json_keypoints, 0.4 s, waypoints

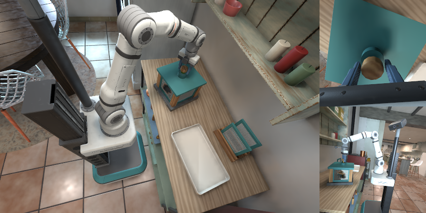R 521 195 248, 0 0 -100, 62 -79 0, 53. Base. Camera 124 -370 880, 24 46 -86, 96 -27 13
{"arm": {"points": [521.9, 195.5, 368.0, 498.9, 223.8, 248.0, 544.0, 166.4, 248.0]}, "base": [0.0, 0.0, 0.000]}

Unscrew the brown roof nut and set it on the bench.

{"arm": {"points": [522.0, 195.8, 368.4, 511.3, 208.3, 248.4, 531.7, 182.4, 248.5]}}
